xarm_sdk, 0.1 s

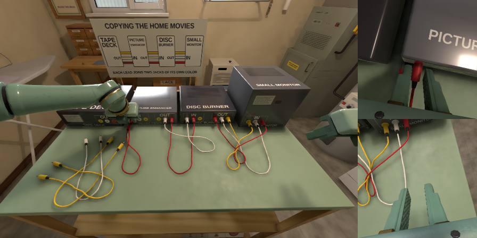R 427 -378 174, 45 -1 -89, 0 -100 1, 22. L 629 211 48, 45 1 -89, 2 -100 0, 19. Base. Head 0 41. Camera 179 0 452, 75 0 -66, 0 -100 0
right.set_servo_cartesian([426.8, -377.9, 173.6, 179.2, -26.5, 0.5])
right.set_gripper_position(173)
left.set_servo_cartesian([629.4, 211.1, 48.1, -179.9, -27.0, 1.0])
left.set_gripper_position(144)
base.move(0.0, 0.0, 0.0)
head.move(0.0, 41.4)

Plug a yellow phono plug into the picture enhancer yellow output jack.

left.set_servo_cartesian([627.8, 211.0, 49.5, -179.8, -27.2, 0.9])
left.set_gripper_position(206)
base.move(-0.1, 0.0, 0.0)
